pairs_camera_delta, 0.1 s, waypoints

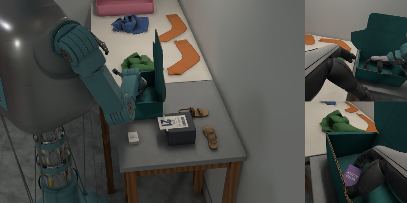R -89 -35 1860, -32 62 72, 66 -40 64, 70, tips 15 4 124, 21 88 125, 5 90 125. L -259 -210 1801, 42 91 -8, -83 34 -45, 96, tips 15 12 123, 21 -106 124, 4 -106 125. Base. Camera 1119, 0 -80 -60

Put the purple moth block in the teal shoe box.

R: position x=+0 y=-39 z=-31 rotation rx=-0.1 ry=-0.1 rz=+0.1 grip=-2 thumb thumb_x=+0 thumb_y=+1 thumb_z=+0 index index_x=-1 index_y=-1 index_z=+0 middle middle_x=-1 middle_y=-1 middle_z=+1 | L: position x=+0 y=+0 z=+0 rotation rx=+0.2 ry=+0.1 rz=-0.2 thumb thumb_x=+0 thumb_y=+0 thumb_z=+0 index index_x=+0 index_y=+0 index_z=+0 middle middle_x=+0 middle_y=+0 middle_z=+0 | base forward=+0 left=+0 turn_left=+0.1
